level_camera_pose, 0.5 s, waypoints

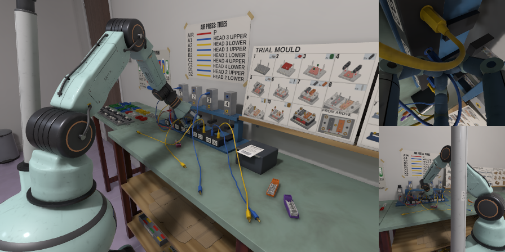R 39 358 1032, 70 71 6, 71 -70 10, 1, tips 0 -7 130, 9 3 133, -8 3 133. Base. Camera 438, -1 34 94, 100 2 0
R510589508570571506571430510001t500500500i500500500m500500500 B500500500

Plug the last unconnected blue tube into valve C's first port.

R510593508570571506571430510000t500506497i486494489m514494489
